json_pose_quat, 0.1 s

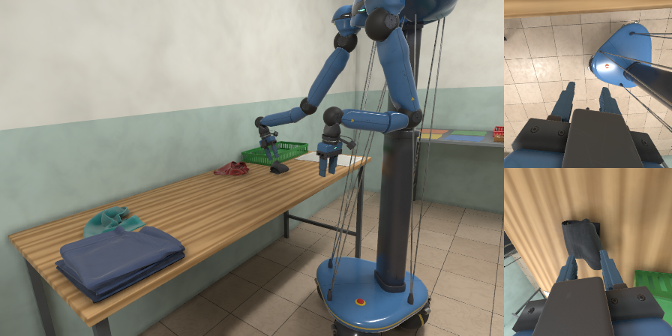R 443 -411 88, -30 24 -92, 72 -59 -38, 42. L 273 225 161, 7 -11 -99, -81 -58 1, 45. Base. Camera 565 1399 505, 1 -97 -26, -100 1 -5
{"right": {"position": [0.443, -0.411, 0.088], "rotation": [0.174, -0.886, -0.420, 0.085], "gripper": 0.042}, "left": {"position": [0.273, 0.225, 0.161], "rotation": [0.032, 0.888, -0.456, 0.054], "gripper": 0.045}, "base": [0.000, 0.000, 0.000]}

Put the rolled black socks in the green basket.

{"right": {"position": [0.438, -0.406, 0.100], "rotation": [0.136, -0.895, -0.420, 0.065], "gripper": 0.046}}
